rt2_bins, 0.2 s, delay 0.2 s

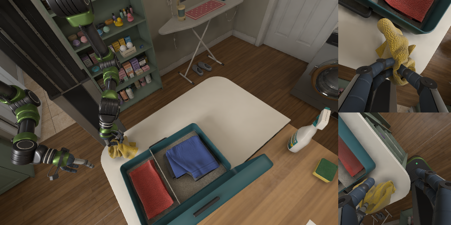R 370 -147 183, 15 17 -98, -59 -78 -22, 79, tips 0 -49 146, 12 48 147, -12 48 147. L 342 46 149, 6 0 -100, 24 -97 2, 1, tips 0 11 146, 12 -8 148, -12 -7 147. Base. Camera 870 113 895, -53 27 -81, 61 78 -13

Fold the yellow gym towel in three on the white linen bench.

0 128 128 128 128 128 128 94 128 128 128 128 128 128 128 128 128 133 135 152 125 123 142 255 128 128 128 128 128 128 128 128 128 128 128 128
